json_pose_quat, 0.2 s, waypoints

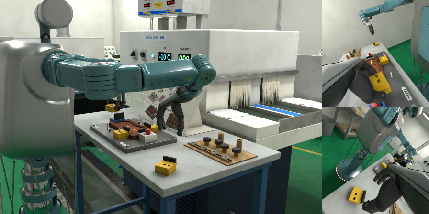R 314 -519 153, 0 0 -100, -17 98 0, 64, tips 16 7 124, 21 86 126, 4 86 125. L 366 24 116, -37 -7 -93, -19 98 0, 47, tips 15 -14 124, 21 -76 126, 4 -77 125. Base. Camera -230 -1279 442, 54 81 -23, 83 -55 1
{"right": {"position": [0.314, -0.519, 0.153], "rotation": [0.000, -0.087, 0.996, 0.000], "gripper": 0.064, "thumb": [0.016, 0.007, 0.124], "index": [0.021, 0.086, 0.126], "middle": [0.004, 0.086, 0.125]}, "left": {"position": [0.366, 0.024, 0.116], "rotation": [0.189, 0.094, -0.977, 0.019], "gripper": 0.047, "thumb": [0.015, -0.014, 0.124], "index": [0.021, -0.076, 0.126], "middle": [0.004, -0.077, 0.125]}, "base": [0.000, 0.000, 0.000]}

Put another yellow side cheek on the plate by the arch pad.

{"right": {"index": [0.021, 0.087, 0.126]}, "left": {"position": [0.332, -0.017, 0.114], "rotation": [0.190, 0.017, -0.982, 0.004], "gripper": 0.032, "thumb": [0.016, -0.027, 0.122], "index": [0.020, -0.068, 0.124], "middle": [0.004, -0.072, 0.124]}}
